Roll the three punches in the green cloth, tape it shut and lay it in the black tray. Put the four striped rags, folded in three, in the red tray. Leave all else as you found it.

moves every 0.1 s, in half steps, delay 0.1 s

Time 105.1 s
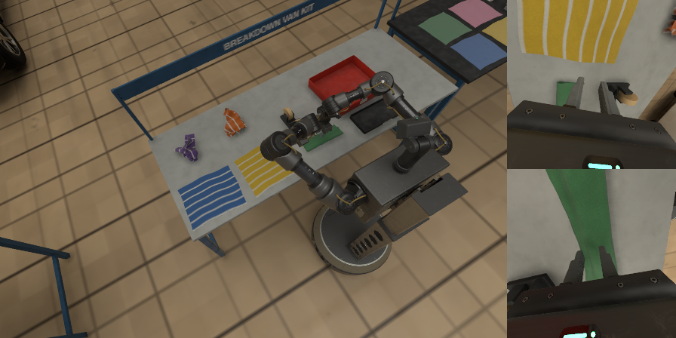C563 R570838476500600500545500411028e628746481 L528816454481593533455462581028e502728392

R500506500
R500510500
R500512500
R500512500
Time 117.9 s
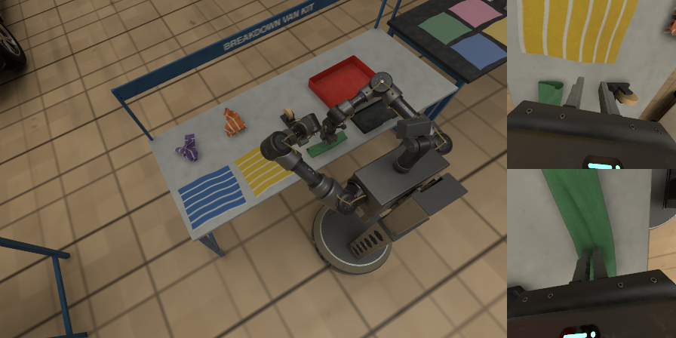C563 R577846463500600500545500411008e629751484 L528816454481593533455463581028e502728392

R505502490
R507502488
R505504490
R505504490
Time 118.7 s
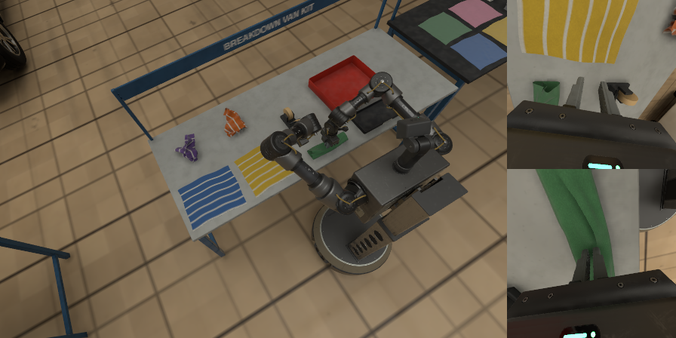C563 R579846459500600500545500411008e629751484 L528816454481593533455463581028e502728392

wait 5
R500500500
R500498500
R500496500
R500492500
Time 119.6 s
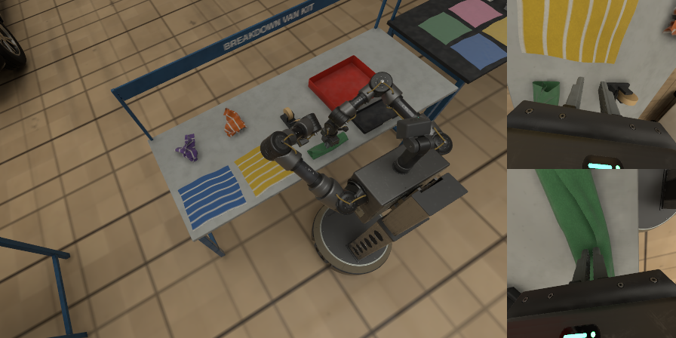C563 R579846459500600500545500411008e629751484 L528816454481593533455463581028e502728392

R500488500
R500486500502500499500
R502484499
R502484496
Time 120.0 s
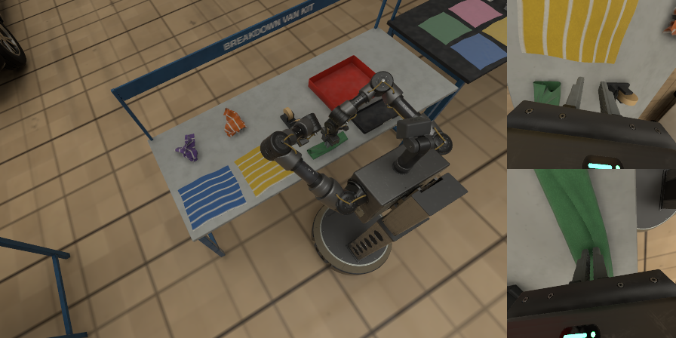C563 R579844459500600500545500411008e629749484 L528816454481593532455463581028e502728392

R505484492
R509486487
R511486484
R509488485
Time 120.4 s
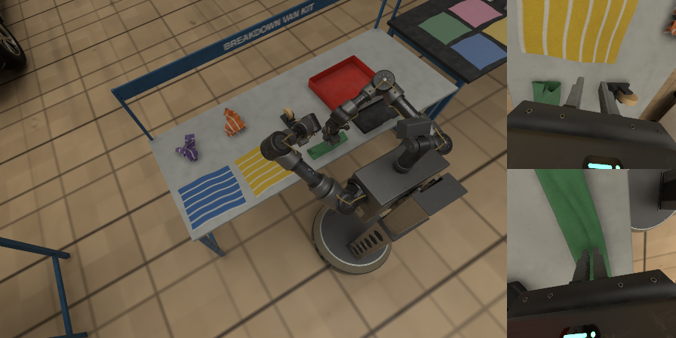C563 R580841458500600500545500411008e630747483 L528816454481593533455463581028e502728392

R506490487
hold
hold
hold
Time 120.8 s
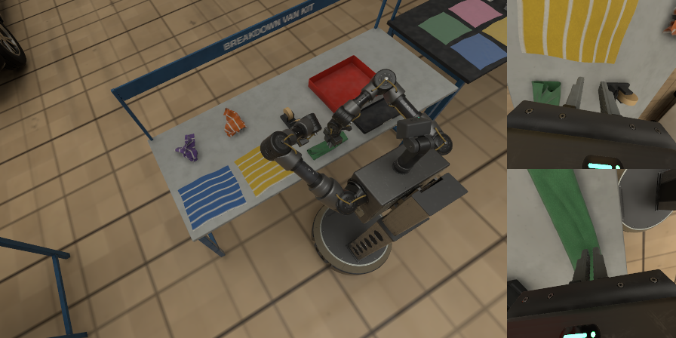C563 R581839455500600500545500411008e630746483 L528816454481593533455463581028e502728392

hold
R502502499500500500492
R502506499
R502510499
R502512499
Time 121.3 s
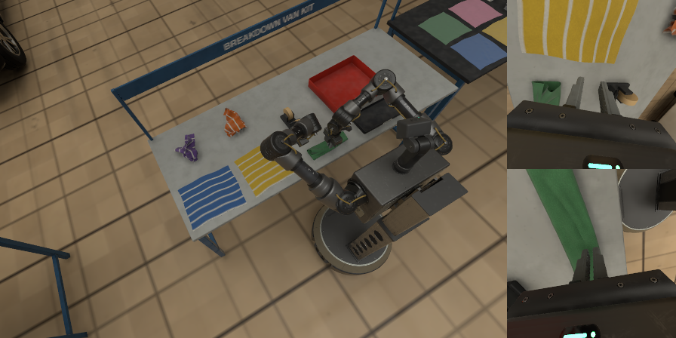C563 R581840455500600500545500411001e630746483 L528816454481593533455463581028e502728392

R502512499
R502512499
R502512499
R501512497
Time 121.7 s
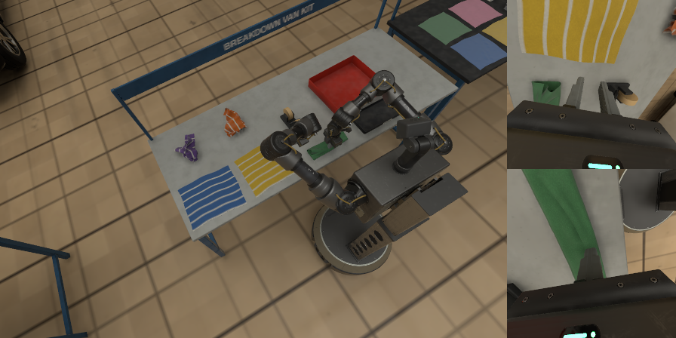C563 R581842455500600500545500411000e630748484 L528816454481593533455463581028e502728392

R499512498498500501500
R500512500
R501512502
R502510499
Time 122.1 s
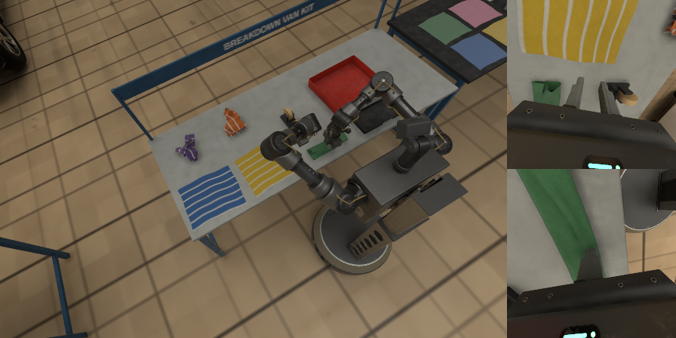C563 R581845455500600500545500411000e629750484 L528816454481593533455463581028e502728392

R499510498
R499510498
R500510500
R501508502
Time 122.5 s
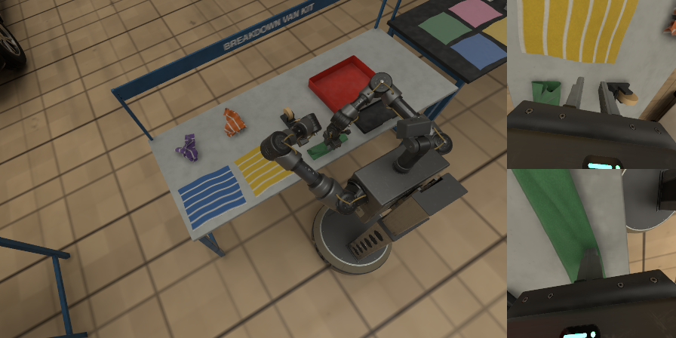C563 R581847455500600500545500411000e629752484 L528816454481593533455463581028e502728392

R501508502
R500500500
R500496500
hold
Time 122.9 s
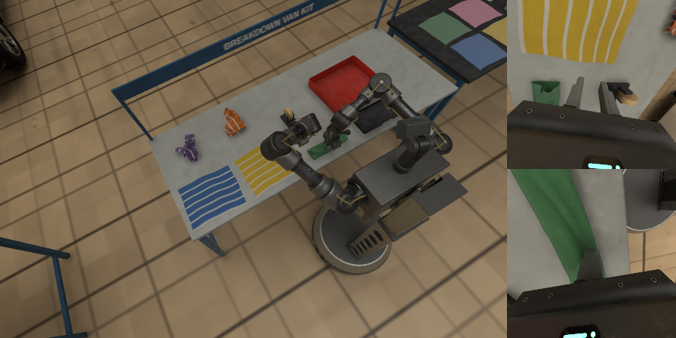C563 R581848455500600500545500411000e629753485 L528816454481593533455463581028e502728392

hold
hold
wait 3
R500502500
R502502499
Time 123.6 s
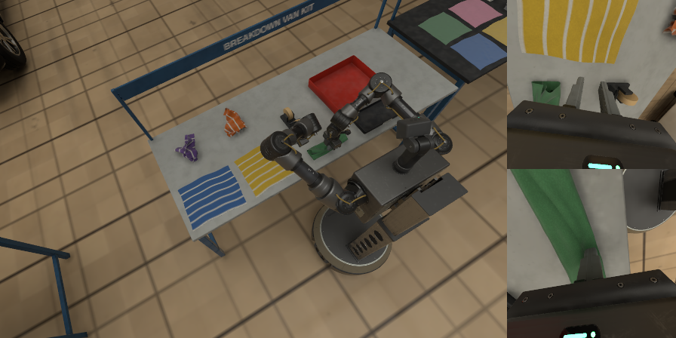C563 R581847455500600500545500411000e629752485 L528816454481593533455463581028e502728392

R501504497
R502504496
R501506494
R503504493502500499500
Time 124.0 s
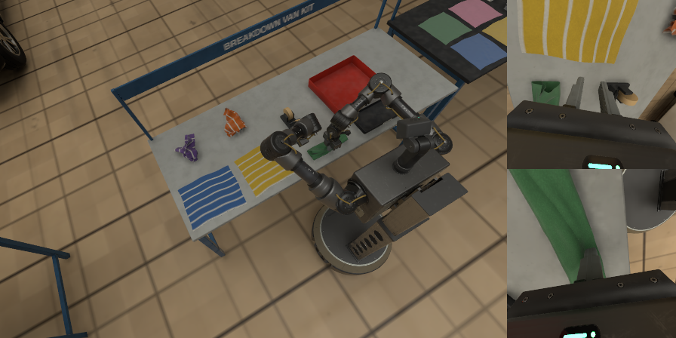C563 R582848454500600500545500411000e628753485 L528816454481593533455463581028e502728392

R504504495
R504502495
R504502495
R503500493
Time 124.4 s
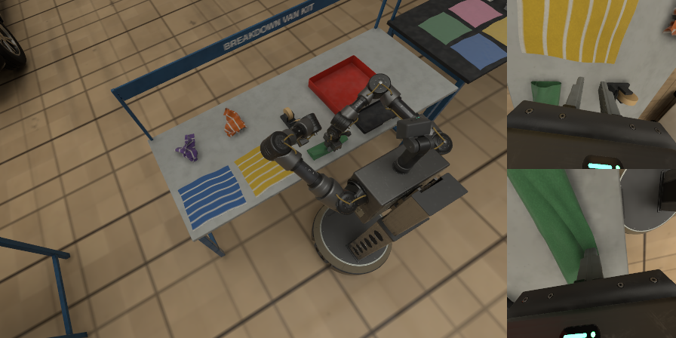C563 R582849453500600500545500411000e628753484 L528816454481593533455463581028e502728392

R505500492
R505500492
R505500492
R505500492
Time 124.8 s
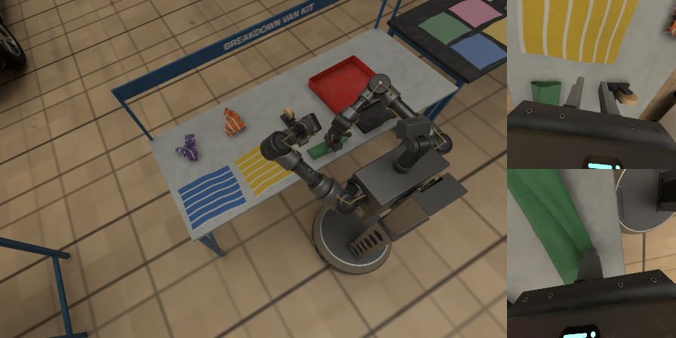C563 R583849452500600500545500411000e628754484 L528816454481593533455463581028e502728392

R503500491
R503500491
R503500491
R506500491
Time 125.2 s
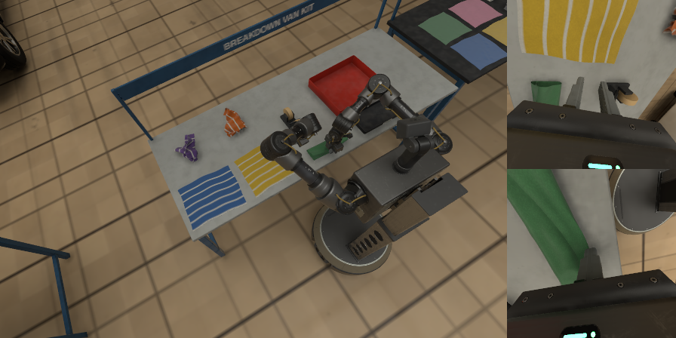C563 R584849450500600500545500411000e627754484 L528816454481593533455463581028e502728392

R506500491
R503500491
R503500491
R505500490
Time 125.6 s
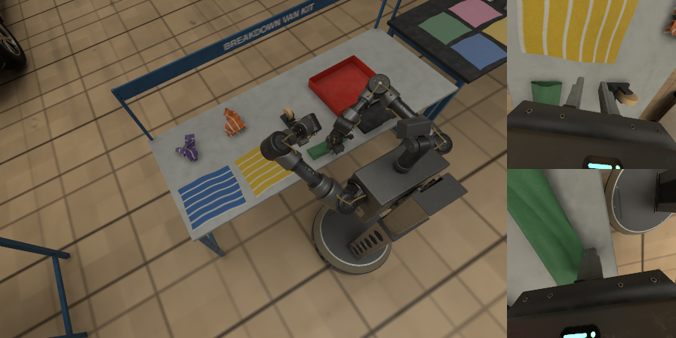C563 R585849448500600500545500411000e627754484 L528816454481593532455463581028e502728392

R506500491
R506500491
R505500492
R505500492
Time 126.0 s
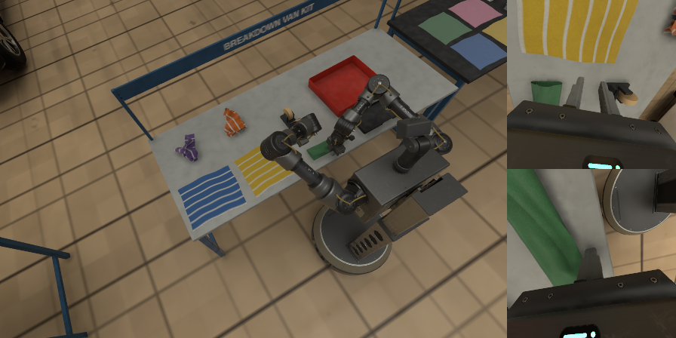C563 R586849446500600500545500411000e626754483 L528816454481593533455463581028e502728392

R505500492
R503500493
R501496494
R502492496
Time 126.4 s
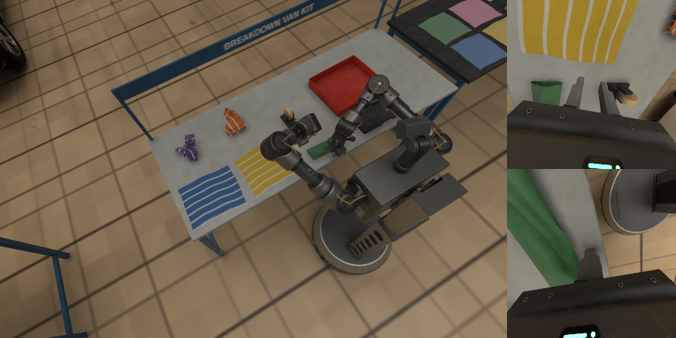C563 R587849445500600500545500411000e626754483 L528816454481593533455463581028e502728392

R503490498
R502488499
R499488498
R501488497
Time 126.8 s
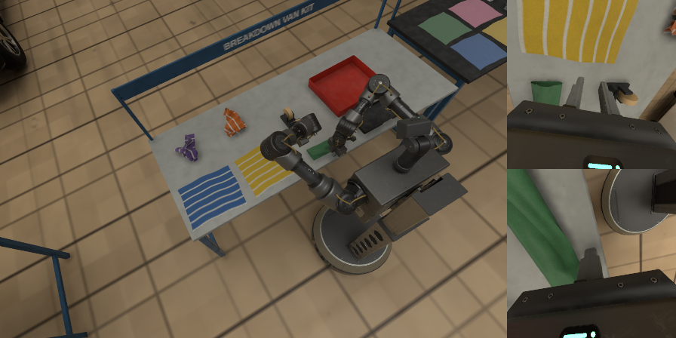C563 R587847444500600500545500411000e626753483 L528816454481593533455463581028e502728392

R502488499
R500488500
R500492500
hold
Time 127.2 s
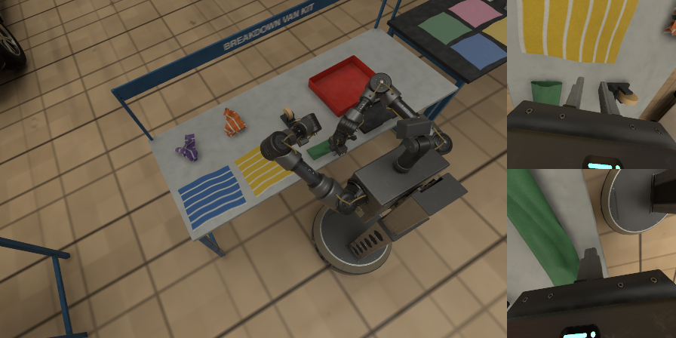C563 R587845444500600500545500411000e627751483 L528816454481593533455463581028e502728392

hold
hold
R499504503
R499508506
R497510507
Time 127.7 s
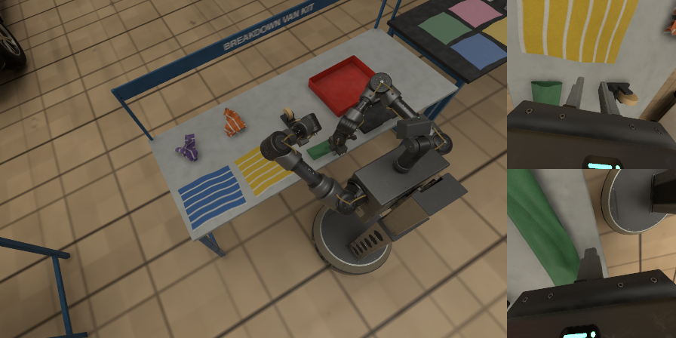C563 R587845444500600500545500411000e627751483 L528816454481593533455463581028e502728392

R497508507
R497508507
R497508507498500501500
R497510507
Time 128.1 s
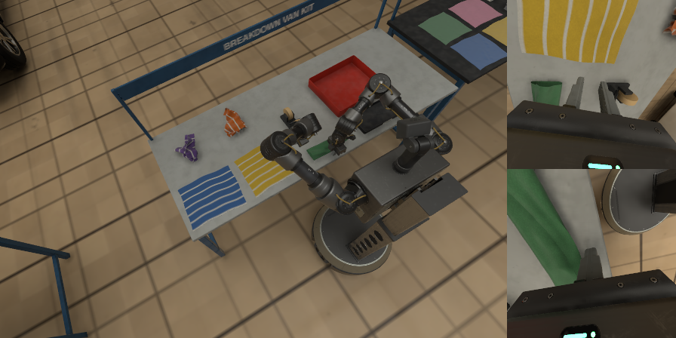C563 R586847446500600500545500411000e627752483 L528816454481593533455463581028e502728392

R498508508
R498506508
R495506508
R495506508
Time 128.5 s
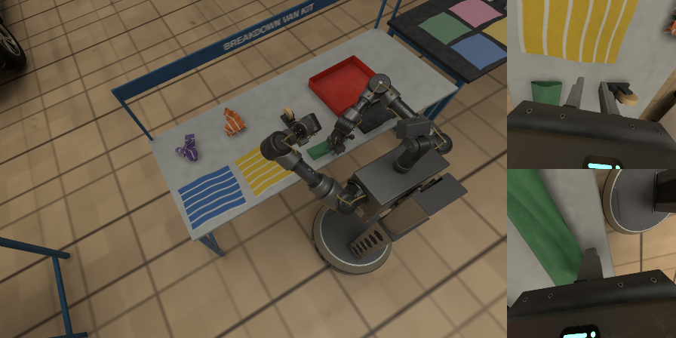C563 R586849447500600499545500411000e628754484 L528816454481593533455463581028e502728392

R497504507
R497502507
R495500508
R495498508
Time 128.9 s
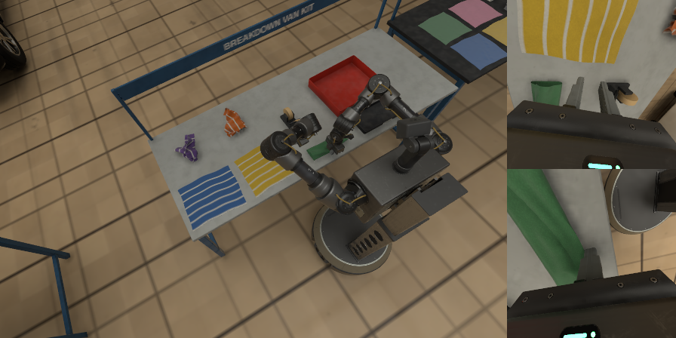C563 R585850449500600499545500411000e628755484 L528816454481593533455463581028e502728392

R498498508
R498496508
R497496507e501490497
R497496507
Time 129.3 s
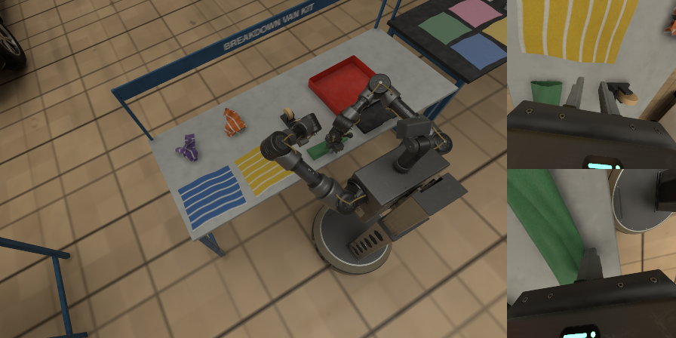C563 R584849451500600499545500411000e628755485 L528816454481593532455463581028e502728392

R497496507
R495494508
R495494508
R497494507
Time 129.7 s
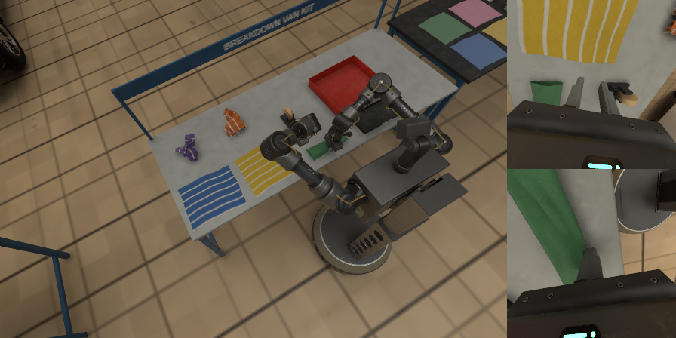C563 R583848452500600500545500411000e628753485 L528816454481593533455463581028e502728392

R496494505
R496494505
R496496505
R497496507
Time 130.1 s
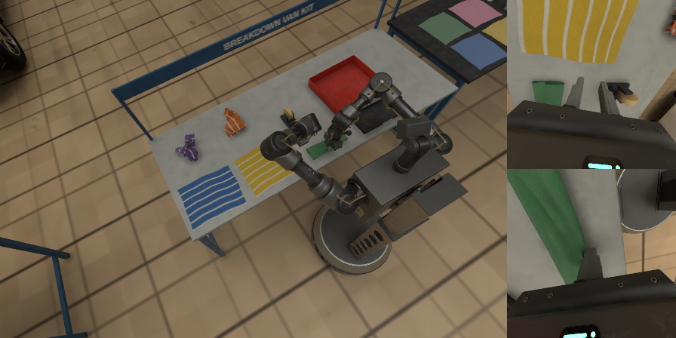C563 R582847453500600499545500411000e629752485 L528816454481593533455463581028e502728392

R497496507
R495496508
R495496508
R497498509
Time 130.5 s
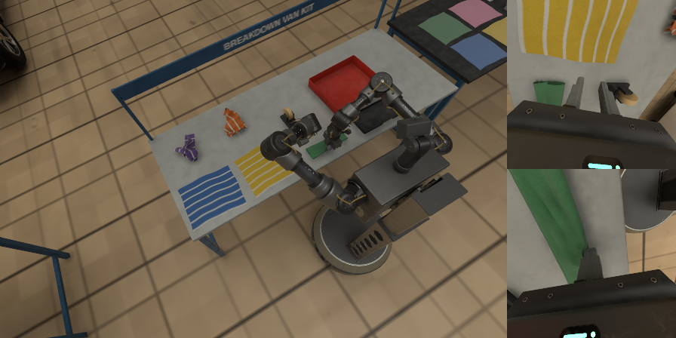C563 R581846455500600499545500411000e629752485 L528816454481593533455463581028e502728392

R498498508
R497500507
R498500504
hold
